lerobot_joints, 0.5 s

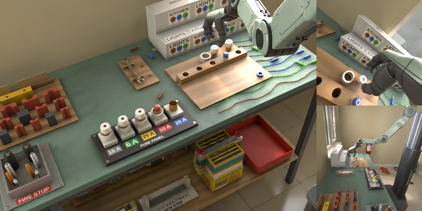R joints 23 29 54 18 -51 -30, 724 -204 86, -1 0 -100, 100 0 -1, 48, tips 19 22 148, 31 89 150, 8 90 150, -13 48 79. Torso joints 832. Base. Camera -283 536 975, 64 -29 -71, -47 -88 -6
{"j1.pos": 23.2, "j2.pos": 29.5, "j3.pos": 54.1, "j4.pos": 17.6, "j5.pos": -50.6, "j6.pos": -30.3, "grip.pos": 42, "thumb_x.pos": 19.2, "thumb_y.pos": 22.3, "thumb_z.pos": 148.5, "index_x.pos": 31.0, "index_y.pos": 89.4, "index_z.pos": 149.7, "middle_x.pos": 8.5, "middle_y.pos": 89.7, "middle_z.pos": 149.8, "ring_x.pos": -13.3, "ring_y.pos": 48.3, "ring_z.pos": 79.5, "t1.pos": 832.2, "forward.pos": 0.0, "left.pos": 0.0, "turn_left.pos": 0.0}

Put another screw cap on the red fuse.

{"j1.pos": 23.1, "j2.pos": 29.6, "j3.pos": 52.8, "j4.pos": 17.8, "j5.pos": -49.3, "j6.pos": -30.6, "grip.pos": 38, "thumb_x.pos": 19.2, "thumb_y.pos": 24.3, "thumb_z.pos": 148.5, "index_x.pos": 31.0, "index_y.pos": 88.4, "index_z.pos": 149.7, "middle_x.pos": 8.4, "middle_y.pos": 88.7, "middle_z.pos": 149.8, "ring_x.pos": -13.3, "ring_y.pos": 48.5, "ring_z.pos": 79.0, "t1.pos": 832.1, "forward.pos": 0.0, "left.pos": 0.0, "turn_left.pos": 0.0}
